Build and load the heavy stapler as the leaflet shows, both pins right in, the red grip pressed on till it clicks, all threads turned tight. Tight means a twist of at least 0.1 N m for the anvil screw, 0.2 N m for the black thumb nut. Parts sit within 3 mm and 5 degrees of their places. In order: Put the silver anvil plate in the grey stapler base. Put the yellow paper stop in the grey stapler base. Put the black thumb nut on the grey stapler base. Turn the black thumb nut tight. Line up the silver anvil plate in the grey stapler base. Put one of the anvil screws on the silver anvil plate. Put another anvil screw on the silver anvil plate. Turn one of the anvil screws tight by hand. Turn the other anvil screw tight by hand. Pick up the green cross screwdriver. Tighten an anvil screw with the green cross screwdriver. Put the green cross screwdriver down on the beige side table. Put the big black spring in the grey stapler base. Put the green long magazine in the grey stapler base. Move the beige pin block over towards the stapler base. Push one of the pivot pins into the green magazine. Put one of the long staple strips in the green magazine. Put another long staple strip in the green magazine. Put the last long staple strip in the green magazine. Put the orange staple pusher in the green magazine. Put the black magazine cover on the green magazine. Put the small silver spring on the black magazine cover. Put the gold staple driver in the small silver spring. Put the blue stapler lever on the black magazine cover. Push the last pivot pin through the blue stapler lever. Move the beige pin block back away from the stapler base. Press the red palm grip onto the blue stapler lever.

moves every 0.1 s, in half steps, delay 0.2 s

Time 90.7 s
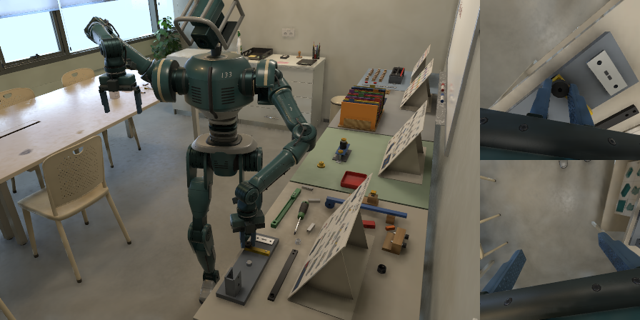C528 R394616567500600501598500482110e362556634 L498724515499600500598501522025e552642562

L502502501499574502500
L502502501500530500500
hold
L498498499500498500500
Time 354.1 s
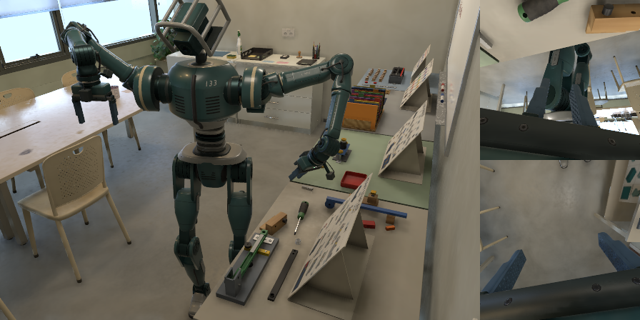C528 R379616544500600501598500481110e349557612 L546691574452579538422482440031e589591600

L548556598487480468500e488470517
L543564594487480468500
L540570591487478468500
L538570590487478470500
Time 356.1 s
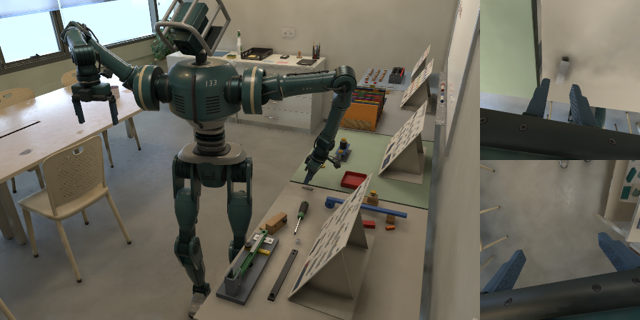C528 R379616544500600501598500481110e349556612 L567724620471594518447500415031e590600589

L497524501508500509500
L499526502503500503476
L500520500
hold
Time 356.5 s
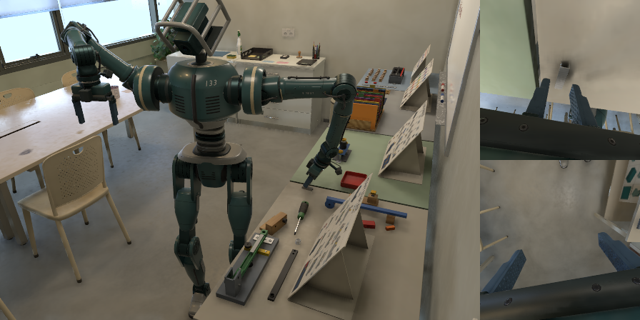C528 R379616544500600501598500481110e349556612 L567728620464590523447500415030e589606585

hold
hold
hold
L500500500500500500495
hold
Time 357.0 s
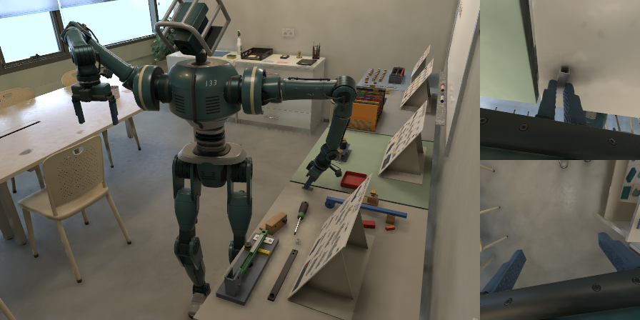C528 R379616544500600501598500481110e349556612 L567730620464590523447500415012e590608586

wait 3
L487482494495510503500e496484486
L471468484488522505500e492470479
L450474473479538508500e496474494
L433486461472552510500e503478518
L439492468476548509500
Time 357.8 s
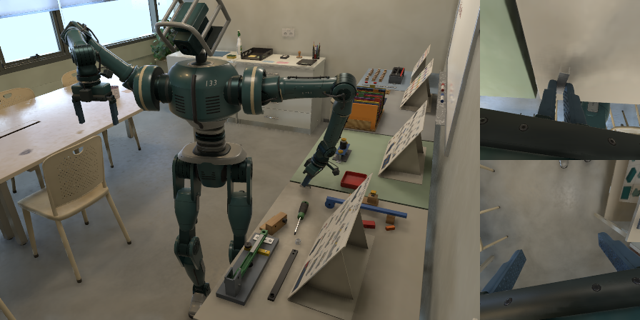C528 R380616544500600501598500481110e349556612 L564727619464591521440495420012e589605584

L457494478483534507500
L468496483485524506500
L471496484488522505500
L471496486488522505500e506500533
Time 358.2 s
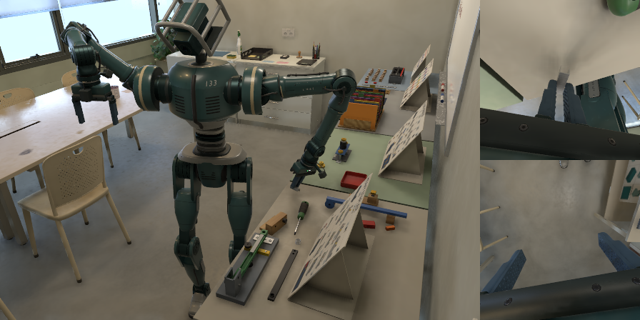C528 R379616544500600501598500481110e349557612 L552724611465592517418479446012e590602588

L470496484488522505500e505504535
L456496473480536504500e505510531
L444494465473552506500e505514518
L444492459467562506500e503518505
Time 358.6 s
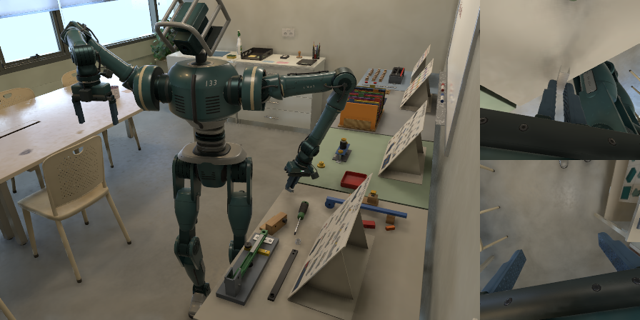C528 R379616544500600501598500481110e349556612 L544723607465593514410471467012e591602595

L454490460465568503500e499518496
L469488458465568503500
L486486458466568501500
L513486460466570500500
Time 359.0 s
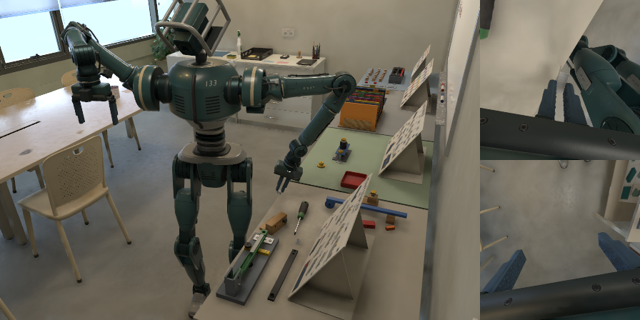C528 R379616544500600501598500481110e349557612 L534722600468594508407467513012e591605597

L542486463466570500500e497462516
L558486458467570498500e496456520
L560486446466572495500e493458502
L541488427468572494500e493474483
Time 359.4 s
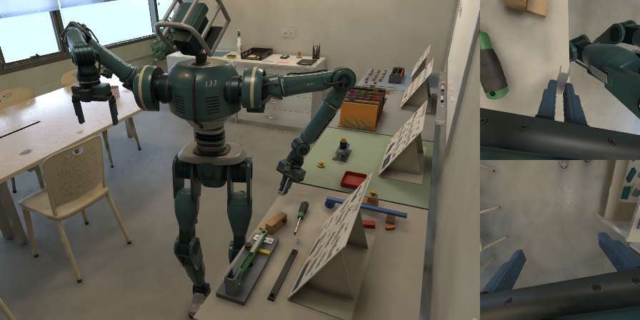C528 R379616544500600501598500481110e349557612 L537719591469595500428477566012e591601597

L515490402471568493500
L491492386473560491500
L469492381477552493500
L456492376479546493500
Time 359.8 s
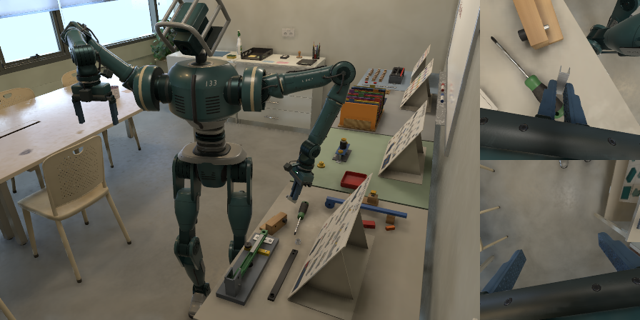C528 R379616544500600501598500481110e349557612 L546716575472596492472500596012e589595594

L449494380481540494500
L446496381483538494500
L444494383484538493500
L440494386482540492500
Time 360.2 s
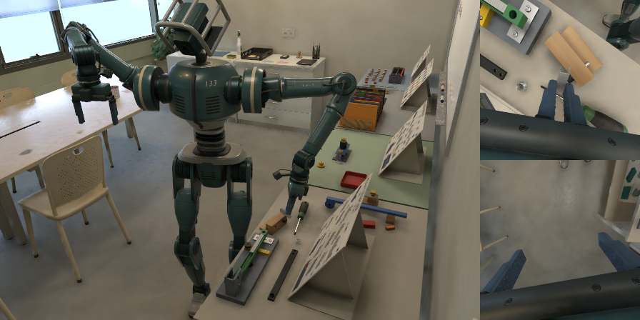C528 R379616544500600501598500481110e349557612 L536714546473595486511517598012e590605588

L438494387480542491500
L441492399478550489500e463590452
L446492415474560483500e461566452
L451494429471566480500
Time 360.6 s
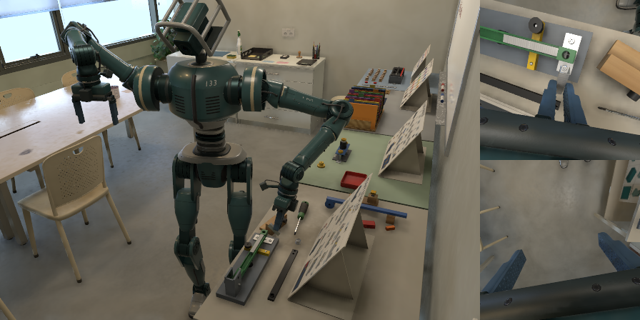C528 R379616544500600501598500481110e349557612 L522713521474595482542528586012e586628581

L456494441473568481500
L459492451473570479500
L461492460472570476500
L459492464473570474500
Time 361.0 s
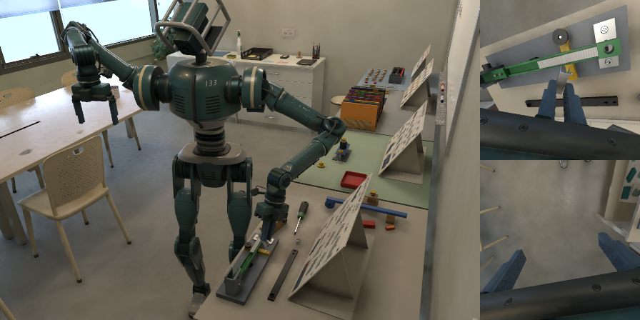C528 R379616544500600501598500481110e349556612 L512711506478594475581532548012e578641571

L460492468475570473500
L461492471475568473500
L463494471476568471500
L472506476481554475500
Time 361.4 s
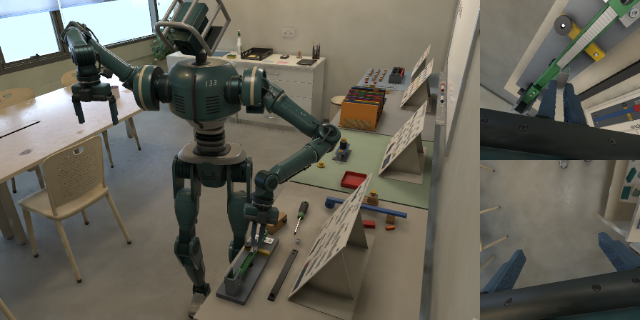C528 R379616544500600501598500481110e349556612 L503710498481592467598518493012e572644564

L482524486490532486500
L490526492496514494500
L497514497
hold
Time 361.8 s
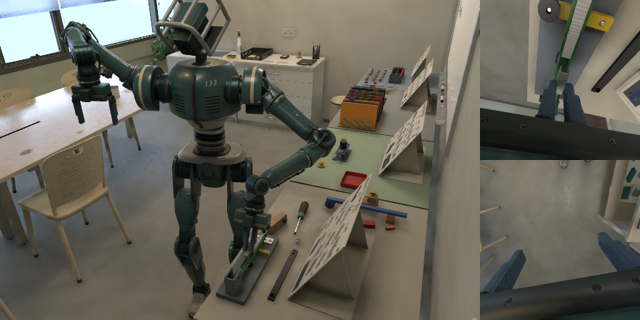C528 R379616544500600501598500481110e349556612 L498712493483591462592501460012e567646559

hold
L501500503501500503500
L502502501506500513500
L500504500511500525500
L500504500513500530500
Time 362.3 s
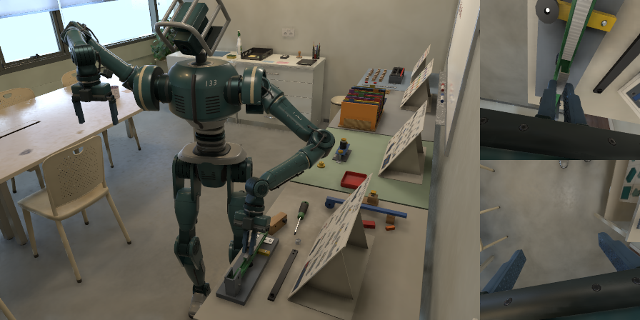C528 R379616544500600501598500481110e349556612 L497713493482591462591501459012e566647559

L503504499514502528500
L503506499510502520500
L501508498
L500510500
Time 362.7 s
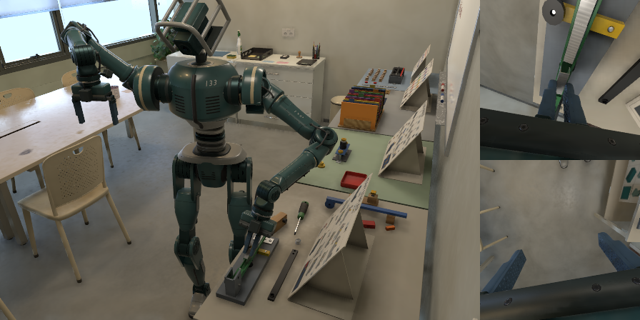C528 R379616544500600501598500481110e349556612 L498714493464589471589522459012e569646561

L500510500
L500508500499500497500
L501506498496500492500
L500504500495500488500
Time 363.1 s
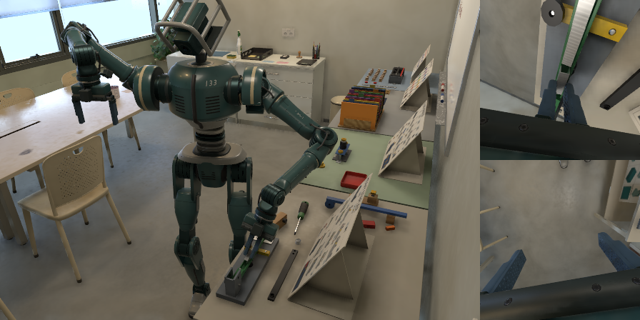C528 R379616544500600501598500481110e349556612 L498716493461588473587526459012e569646561

L500502500494498485500
L499502502492498485500
L499504502494500487500
L497504501494500487500
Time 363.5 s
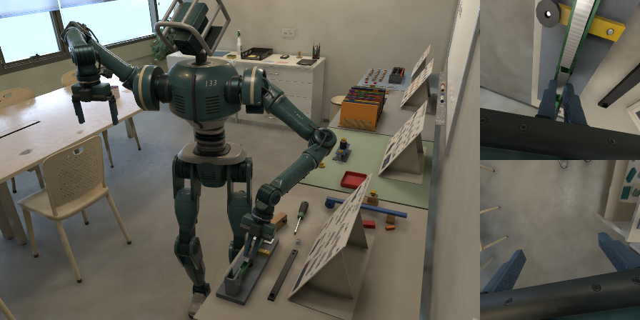C528 R379616544500600501598500481110e349556612 L498717493468590470589518459012e568647560

L498502499494500487500
L498502499495500488500
L499502502495500488500
L499504504
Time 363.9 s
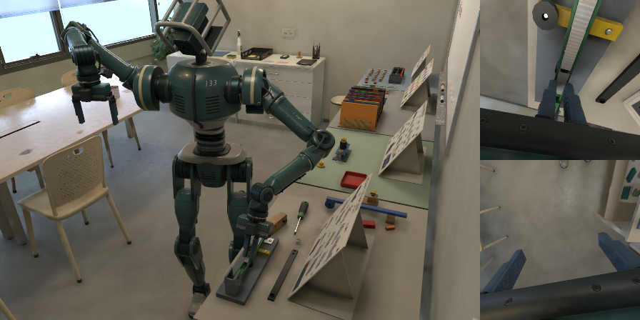C528 R379616544500600501598500481110e349556612 L498718493476591465591508459012e566648559

L500504506
hold
hold
hold
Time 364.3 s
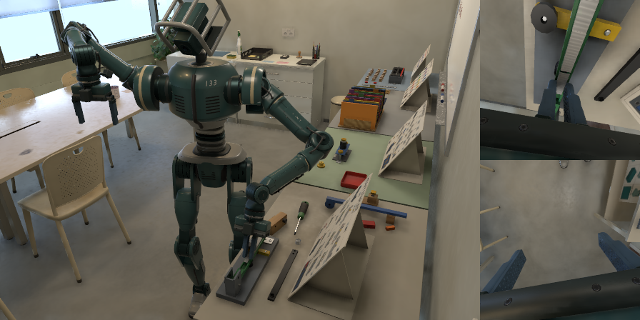C528 R379616544500600501598500481110e349556612 L497719494482591463591501458012e565649559

L502500501500500500510
hold
L500500500
hold
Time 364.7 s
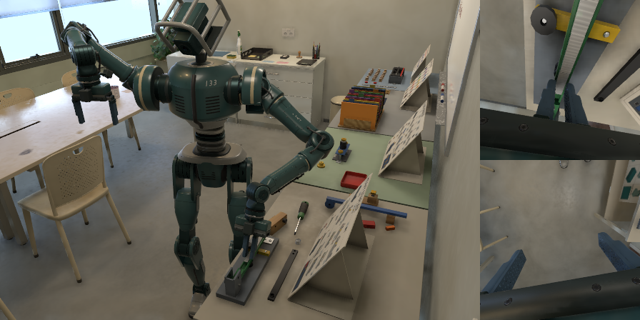C528 R379616544500600501598500481110e349556612 L498719494482591463591501458014e565649559

hold
hold
L507476504502496501509
L517456512503488503500
L541460528508464513500
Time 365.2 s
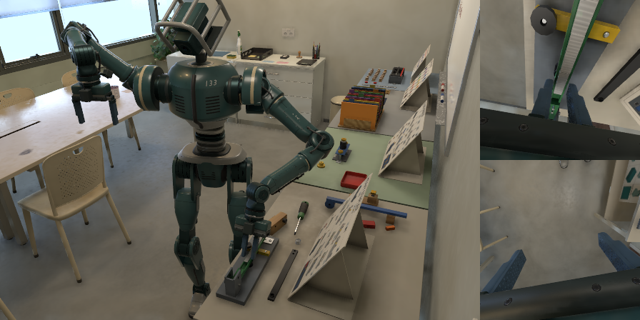C528 R379616544500600501598500481110e349556612 L498718494482591463591501459022e565649559

L563476546516440522500
L575486554520430523500
L577488555518430523500
L577486555518430523500
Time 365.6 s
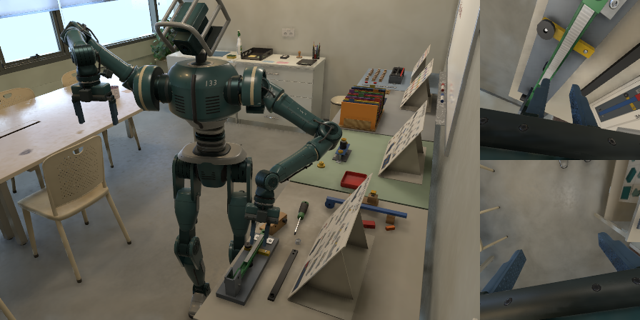C528 R379616544500600501598500481110e349556612 L508710502483592465599515491031e573643565

L576486556518428523500
L576486556517428520500
L577486555517428520500
L577488555517428520500
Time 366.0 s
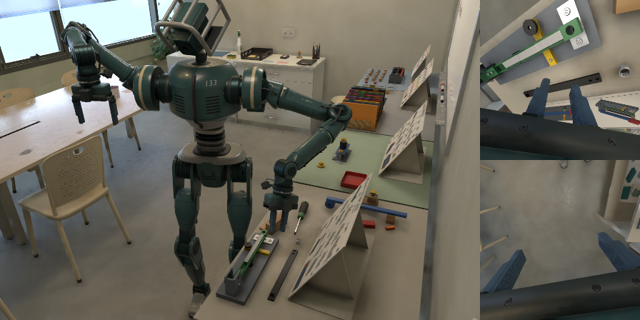C528 R379616544500600501598500481110e349556612 L525707514485594469585528545031e585630577

L577488555517428518500
L579486555517426518500
L579486555515426518500
L576486556514428515500
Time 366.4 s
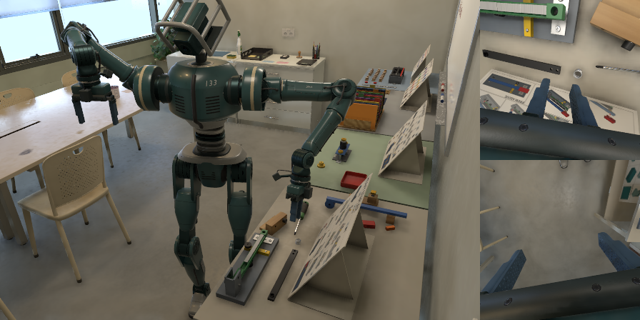C528 R379616544500600501598500481110e349556612 L542705526487595473543530585031e590611586

L576486556514428515500e492432537
L577486555514426515500e489440534
L577486555515426513500e486444529
L575486554515426513500e486452529
